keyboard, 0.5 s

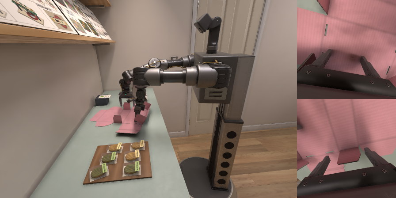R -212 504 1132, 0 100 0, -99 0 15, 108. L -114 535 957, -21 98 3, 15 0 99, 89. Base. Camera 552, -2 37 93, 100 5 0

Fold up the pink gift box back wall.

R> d16 r5 s2
